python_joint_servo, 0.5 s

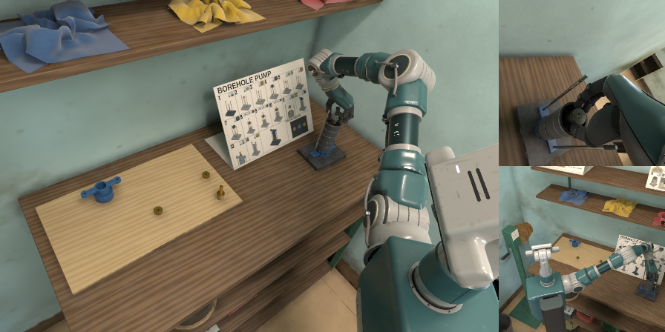R joints 5 119 -57 68 -66 89 -43, 125 -729 187, 0 0 -100, -100 3 0, 23, tips 14 28 124, 24 65 125, 7 67 124, -10 40 63, -21 39 57. Torso joints 768. Base. Camera 340 260 886, 4 -69 -72, -98 -18 12
arm.servo_j([0.088, 2.069, -0.989, 1.181, -1.156, 1.548, -0.752])
arm.gripper.move(0.023)
arm.move_thumb(0.014, 0.028, 0.124)
arm.move_index(0.024, 0.065, 0.125)
arm.move_middle(0.007, 0.067, 0.124)
arm.move_ring(-0.010, 0.040, 0.063)
arm.move_little(-0.021, 0.039, 0.057)
torso.move(0.768)
base.move(0.000, 0.000, 0.000)

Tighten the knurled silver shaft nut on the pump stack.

arm.servo_j([0.187, 2.202, -1.110, 1.467, -1.359, 1.228, -1.007])
arm.move_thumb(0.015, 0.031, 0.123)
arm.move_middle(0.007, 0.065, 0.125)
arm.move_ring(-0.010, 0.040, 0.066)
arm.move_little(-0.021, 0.039, 0.059)
